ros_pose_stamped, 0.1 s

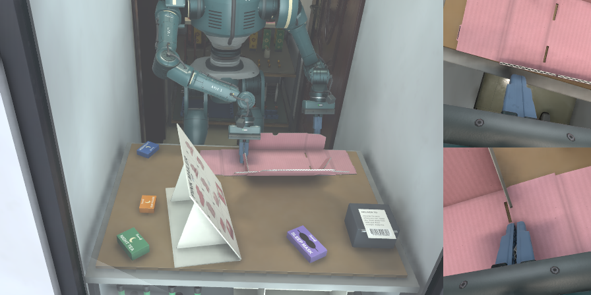R 518 14 830, 49 -4 -87, -9 -100 0, 2. L 419 301 871, 41 -1 -91, -3 -100 0, 0. Base. Camera 1785 -224 1769, -82 10 -57, 10 99 4
right_pose: {position: {x: 0.5181, y: 0.0140, z: 0.8300}, orientation: {x: 0.967, y: -0.044, z: 0.252, w: 0.010}}
right_gripper: {position: 0.0023}
left_pose: {position: {x: 0.4187, y: 0.3012, z: 0.8706}, orientation: {x: 0.978, y: -0.013, z: 0.210, w: 0.004}}
left_gripper: {position: 0.0000}
base: {forward: 0.0000, left: 0.0000, turn_left: 0.000}

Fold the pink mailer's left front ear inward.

right_pose: {position: {x: 0.5164, y: 0.0119, z: 0.8101}, orientation: {x: 0.965, y: -0.045, z: 0.257, w: 0.012}}
right_gripper: {position: 0.0010}
left_pose: {position: {x: 0.4608, y: 0.3054, z: 0.8717}, orientation: {x: 0.978, y: -0.012, z: 0.208, w: 0.004}}
left_gripper: {position: 0.0004}
base: {forward: -0.0002, left: 0.0001, turn_left: 0.000}
